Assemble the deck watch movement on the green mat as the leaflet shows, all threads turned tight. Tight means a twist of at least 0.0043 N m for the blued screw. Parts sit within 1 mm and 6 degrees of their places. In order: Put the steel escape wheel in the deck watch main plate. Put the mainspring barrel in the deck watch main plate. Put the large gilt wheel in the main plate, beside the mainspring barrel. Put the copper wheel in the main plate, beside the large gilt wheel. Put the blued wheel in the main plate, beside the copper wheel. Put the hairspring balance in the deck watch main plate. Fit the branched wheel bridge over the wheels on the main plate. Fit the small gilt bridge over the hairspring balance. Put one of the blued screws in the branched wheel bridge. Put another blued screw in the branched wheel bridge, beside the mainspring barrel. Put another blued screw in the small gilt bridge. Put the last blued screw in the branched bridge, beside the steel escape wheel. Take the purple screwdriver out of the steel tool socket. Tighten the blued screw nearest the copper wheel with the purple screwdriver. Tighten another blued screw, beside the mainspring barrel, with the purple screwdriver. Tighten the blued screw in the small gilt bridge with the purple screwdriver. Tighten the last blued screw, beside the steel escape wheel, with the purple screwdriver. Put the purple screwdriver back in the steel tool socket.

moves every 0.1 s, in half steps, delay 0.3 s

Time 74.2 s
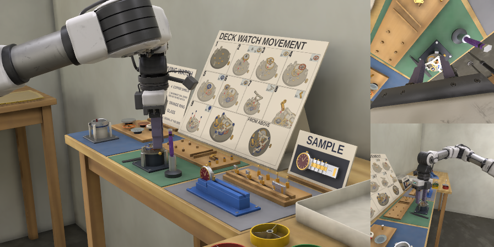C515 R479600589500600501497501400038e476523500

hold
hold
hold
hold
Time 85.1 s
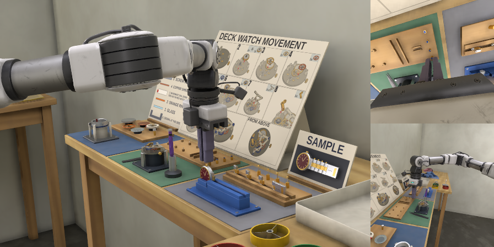C515 R506607577500600501550501414006e477536491

hold
hold
hold
R500502500500500500497
hold
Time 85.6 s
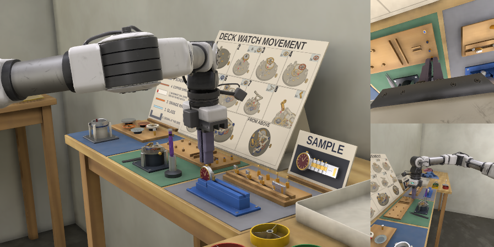C515 R506607577500600501550501414006e477536491

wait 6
R500496500500500500506
R497486500
R487466503
R470452508
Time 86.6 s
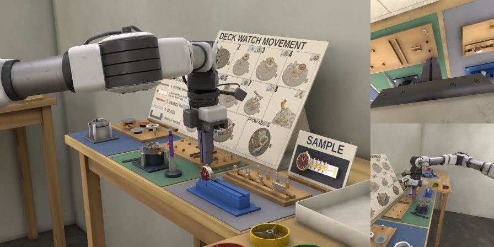C515 R506607577500600501550501414003e477536491

R439454516
R415464524497498500500
R409482526
R416494523500498500500
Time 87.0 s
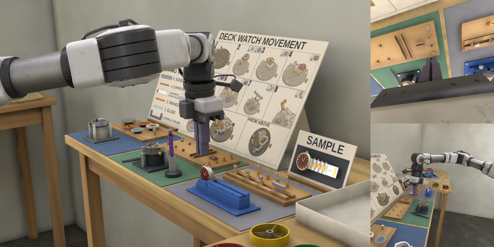C515 R502600578501600501550501414003e476531491

R438506517
R461510510
R481508506
hold
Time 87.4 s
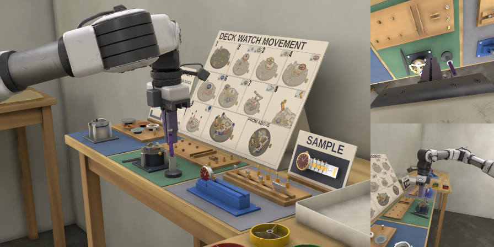C515 R483596583501600500551500414003e476528493

hold
hold
R501502502500508500500e501504502
R501504504500518500500e502506506
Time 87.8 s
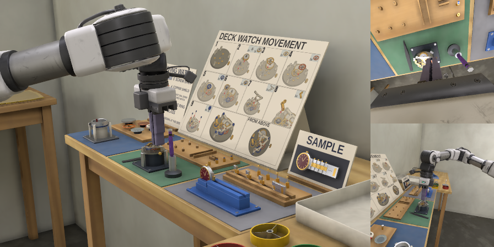C515 R480598584501600501551500414003e476528494

R500504503500514500500
hold
R500502500
R500504500
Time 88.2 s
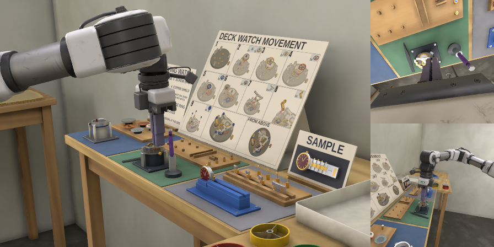C515 R480598585501600500544500410003e477529494

R501506502
hold
hold
hold
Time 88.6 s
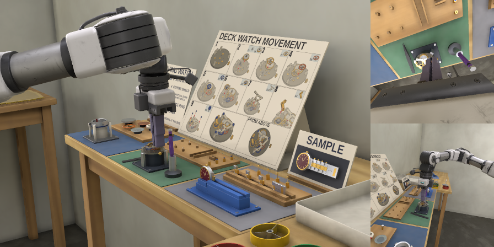C515 R480599585501600500544500410003e477529494

hold
R500502500500500500510
R500502500500500500509
hold
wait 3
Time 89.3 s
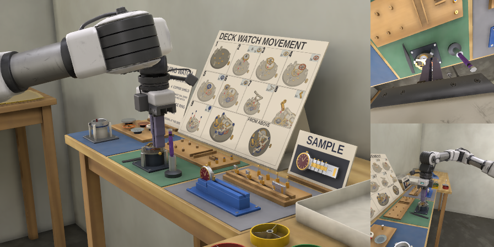C515 R480599585501600500544500410013e477529495

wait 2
R500494500
R503490500500500500496
R520486499500498500500
R540486494500496500500
R565492489500496500500
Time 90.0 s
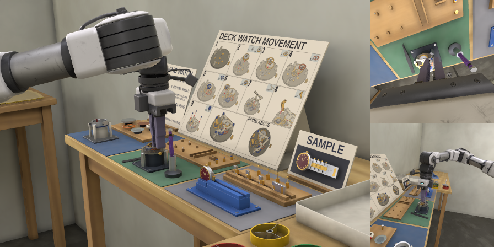C515 R480599585501600500544500410012e477529495

R583502486500494500500
R590512485500494500500
R587520487500494500500
R573528489
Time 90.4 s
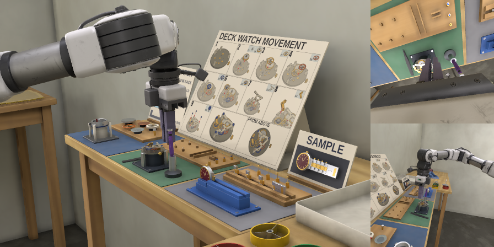C515 R490597583501600500546500411006e477529494

R556534491500496497500
R534534494
R516528497500498500500
R504516499
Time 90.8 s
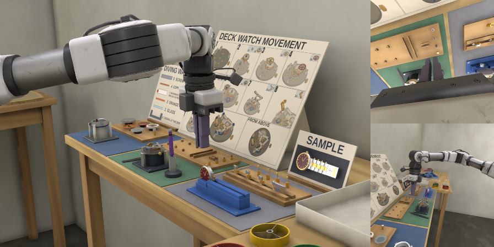C515 R507601581500600500550500413006e478534495

hold
R500500500
hold
hold
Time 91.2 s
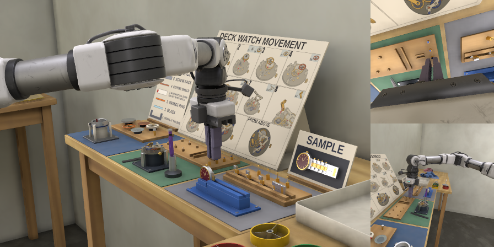C515 R511606580500600500551500414006e478536496

R500500500500508500500
R500502500500516500500
R500502500500512500500
R500502500
R500504500
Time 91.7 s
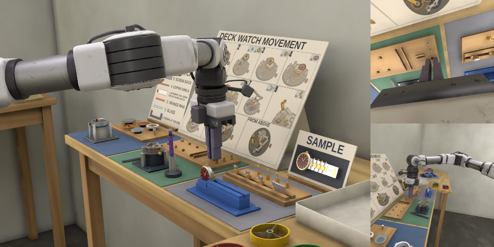C515 R511606580501600500548500412006e478536496

R500506500
R500506500
hold
R500502500
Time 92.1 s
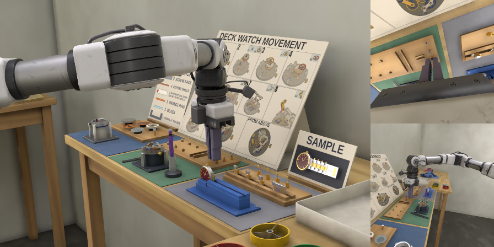C515 R511607580501600500545500410006e478537496

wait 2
R500502500500502500497
hold
R500502500500500500500
hold
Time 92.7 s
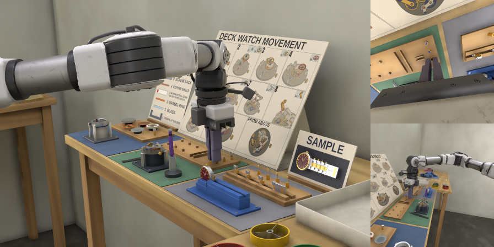C515 R511607580501600500544500410006e478537496

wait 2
R500494500500500500506
R497486500
R487470503
R472458511500498500500
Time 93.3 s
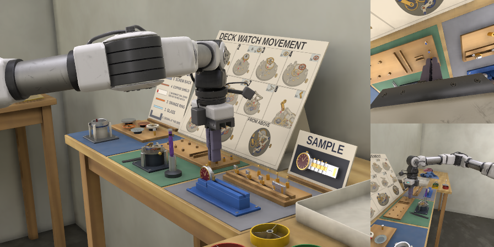C515 R511607580501600500544500410003e478536496

R446456523500494500500
R423464533500494500500
R410476536498494501500
R408488538498494501500
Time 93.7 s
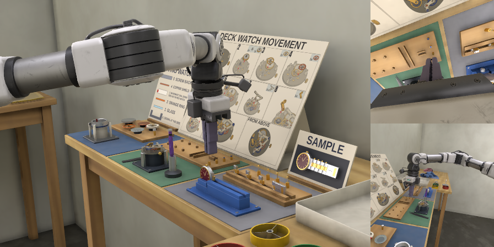C515 R507601582501600500545500411003e478532496

R414498535500494500500
R427502529500494500500
R447506522
R468510515501496502500
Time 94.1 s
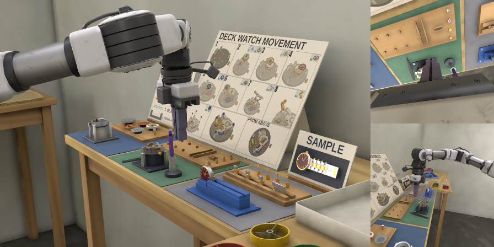C515 R488596589501600500549499413003e478528500

R485508508
hold
hold
hold
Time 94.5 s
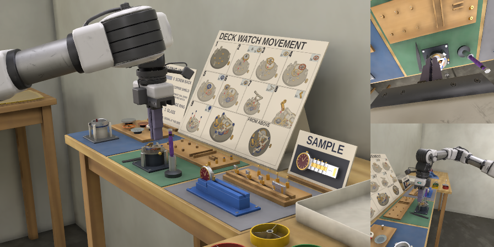C515 R478598593501600500552500415003e478528503

R499502498500504500500e502508499
R499502498500506500500
R500504500
hold
